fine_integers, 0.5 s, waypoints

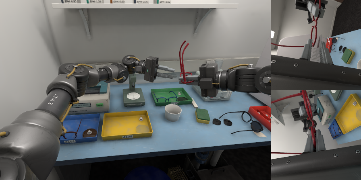R 639 235 313, -3 96 -29, -1 -29 -96, 4. L 692 310 303, 24 -97 -5, -6 4 -100, 21. Camera 121 57 567, 67 54 -50, 63 -78 0
63870,23465,31309,-18609,-169,345,382,69216,30973,30326,-3096,21621,-20692,2065

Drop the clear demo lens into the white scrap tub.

63804,23512,31325,-18605,-179,346,0,69175,30986,30386,-3071,21644,-20701,0
